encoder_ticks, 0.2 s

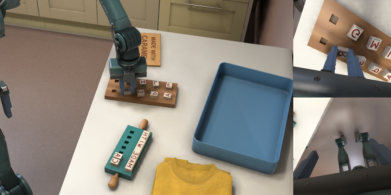R joints 119 3 -91 78 -62 96 -104, 413 57 325, 0 0 -100, 0 -100 0, 110. L joints 16 109 -54 106 -79 51 -28, 272 544 30, 0 0 -100, 49 87 0, 22. Torso joints 365. Camera 1152 -94 1120, -54 44 -72, 60 80 4
3400,2085,1011,2933,1344,3145,862,110,2233,3285,1437,3252,1146,2631,1724,22,365

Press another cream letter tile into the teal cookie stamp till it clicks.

3400,2086,1011,2934,1344,3144,863,110,2243,3301,1440,3260,1158,2642,1691,12,365
